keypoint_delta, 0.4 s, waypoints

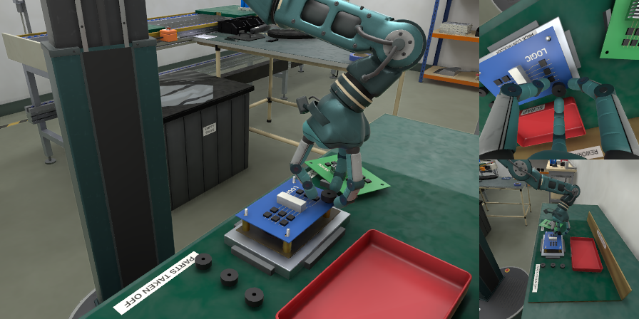R 147 342 554, 1 100 0, 100 -1 -7, 35, tips 0 -26 152, 22 13 152, -23 13 153. Base. Camera 428, 0 46 89, 100 0 0

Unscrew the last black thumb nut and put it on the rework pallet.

R500500499519500546478500456t500500500i499500500m500500500 B500500500
